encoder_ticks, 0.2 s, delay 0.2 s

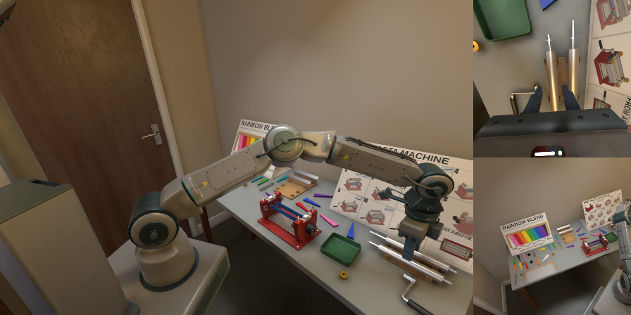R joints 48 67 -41 57 40 69 36, 339 -617 844, 0 1 -100, 87 -49 0, 39. Torso joints 491. Base. Camera -248 -415 1371, 82 42 -38, 40 -91 -13
2599,2805,1584,2691,2502,2835,2453,39,491,0,0,2048

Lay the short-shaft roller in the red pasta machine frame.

2603,2836,1596,2685,2509,2809,2457,39,491,0,0,2048
